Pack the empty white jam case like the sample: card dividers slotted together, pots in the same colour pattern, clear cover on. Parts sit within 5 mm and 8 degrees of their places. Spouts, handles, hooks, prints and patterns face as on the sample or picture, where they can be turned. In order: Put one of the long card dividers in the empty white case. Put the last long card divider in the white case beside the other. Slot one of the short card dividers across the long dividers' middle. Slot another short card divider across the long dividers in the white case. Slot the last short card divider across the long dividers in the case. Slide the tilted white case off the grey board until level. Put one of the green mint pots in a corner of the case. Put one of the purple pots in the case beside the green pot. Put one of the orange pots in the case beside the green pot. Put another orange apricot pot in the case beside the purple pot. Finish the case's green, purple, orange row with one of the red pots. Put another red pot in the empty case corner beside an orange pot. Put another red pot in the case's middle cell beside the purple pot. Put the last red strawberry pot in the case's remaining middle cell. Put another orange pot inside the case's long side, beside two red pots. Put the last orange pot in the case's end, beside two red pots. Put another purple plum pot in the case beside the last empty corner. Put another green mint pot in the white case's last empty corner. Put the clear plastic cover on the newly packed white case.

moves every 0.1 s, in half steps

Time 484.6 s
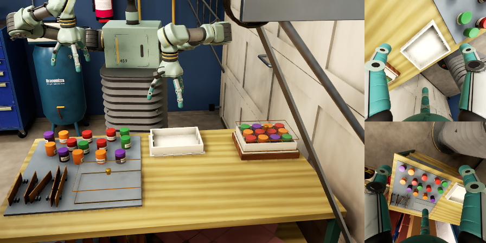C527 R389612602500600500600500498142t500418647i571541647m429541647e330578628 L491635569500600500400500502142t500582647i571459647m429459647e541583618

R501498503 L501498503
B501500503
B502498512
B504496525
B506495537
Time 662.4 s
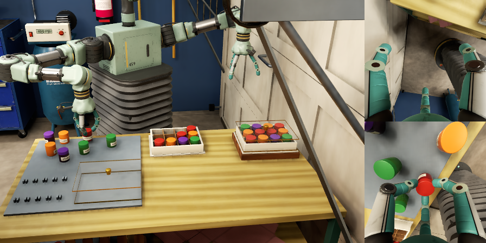C527 R402675578500600500501500600034t500475646i522512646m478513646e332612585 L569635646500600500438500421142t500582647i571459647m429459647e569585716

R516428501500468500500
R533432501500450500500
R549440502500436500500
R564458503500426500500
R572472501500422500500e578494440
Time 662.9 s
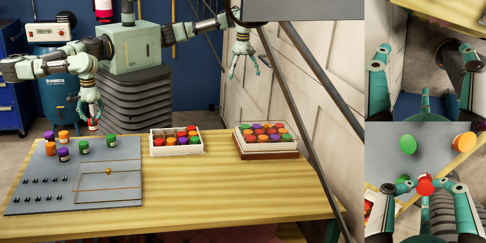C527 R411664578500600500461500592034t500475646i522512646m478513646e339611578 L569635646500600500438500421142t500582647i571459647m429459647e569585716

R577484502500422500500e582494440
R577490502500422500500e585494444
R578496503500422500500e587496451 Le499502494
R577496502500424500500
R579496501500424500500
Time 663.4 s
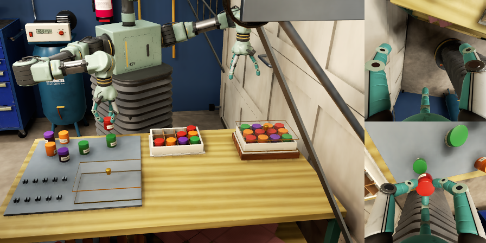C527 R427662577500600500418500557034t500475646i522512646m478513646e356610567 L569635646500600500438500421142t500582647i571459647m429459647e569585716

R578496500500424500500
R579498501500422500500
R579496501499422497500
R579496501499422497500
R577496502499422497500
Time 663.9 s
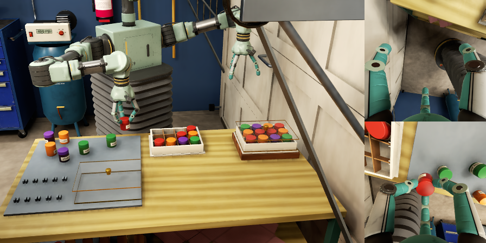C527 R444662577500600500400500503034t500475646i522512646m478513646e374608561 L569635646500600500438500421142t500582647i571459647m429459647e568585716

R577496502500422500500
R578496500500424500500
R578496500500424500500
R577498502498422499500
R577496502498422499500
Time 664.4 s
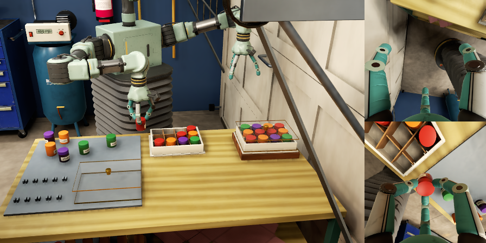C527 R461662577499600500414500449034t500475646i522512646m478513646e392604558 L569635646500600500438500421142t500582647i571459647m429459647e568585716

R577496502498422499500
R578496500501422498500m511493495
R578498500501422498500
R578498500501422498500
R577502502498424499500
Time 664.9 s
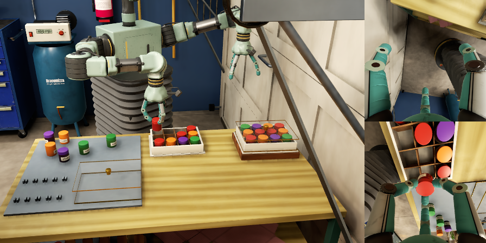C527 R478663577500600501455500411034t500475646i522512646m478512646e408601559 L569635646500600500438500421142t500582647i571459647m429459647e568585716

R575508501498432499500
R569516502498446499500
R550526501500466500500
R529532500
R509526501
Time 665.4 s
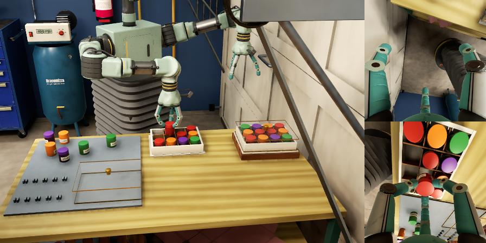C527 R490668577499600500484500401034t500475646i522512646m478512646e421601562 L570635646500600500438500421142t500582647i571459647m429459647e568585716

R500512500499498497500
hold
hold
hold
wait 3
R494498501
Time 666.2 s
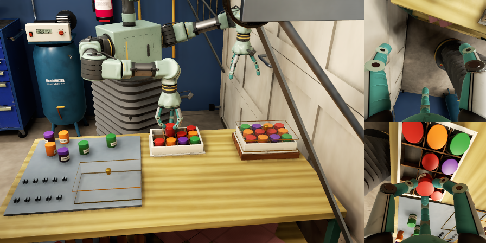C527 R490669576500600500485500401034t500475646i522512646m478512646e421602561 L570635646500600500439500421142t500582647i571459647m429459647e568585716

hold
hold
R497496501
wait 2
R499502502
R500508500
R497518501
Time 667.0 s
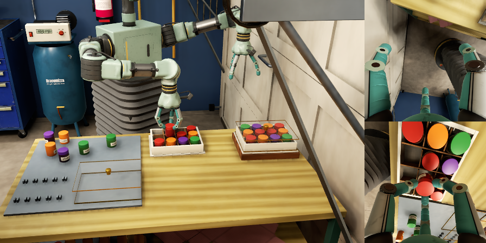C527 R489670576500600500485500401034t500475646i522512646m478512646e421603561 L570635646500600500438500421142t500582647i571459647m429459647e568585716

R497526501
R497532501
R497536501
R497530501
R497526501
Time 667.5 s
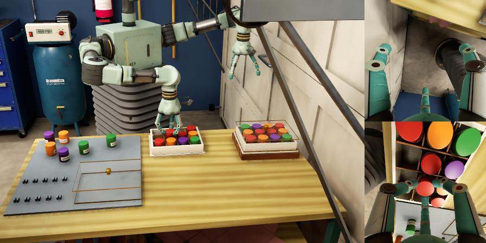C527 R489677576500600500485500401034t500475646i522512646m478512646e421607561 L570635646500600500438500421142t500582647i571459647m429459647e568585716

R499516502
R499510502
hold
R497500501
hold
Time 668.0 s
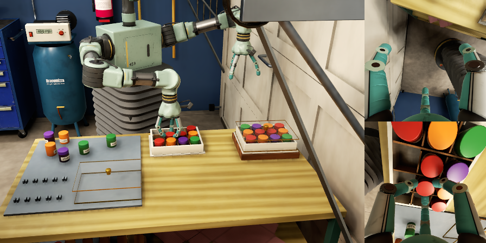C527 R490679576500600500485500401034t500475646i522512646m478512646e421609561 L570635646500600500438500421142t500582647i571459647m429459647e568585716

hold
R497498501t500505498i494496498m506497498
Rt500499500i499500500m501500500
R497500501t500498500i501501500m499501500
Rt500497500i502501500m498501500
Rm498501500
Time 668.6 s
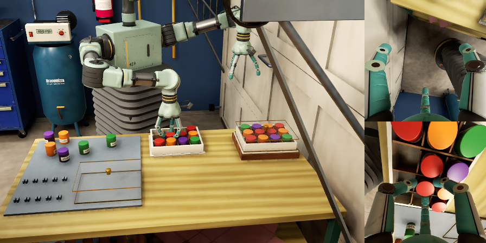C527 R489680576500600500485500401039t500472646i524513646m476513646e421609561 L570635646500600500438500421142t500582647i571459647m429459647e568585716

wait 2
Rt500499500i502501500m499501500
Rm499501500
Ri502502500m499501500
R497496501i501501500m499501500
R497492501t500499500
R497482501
R496466502
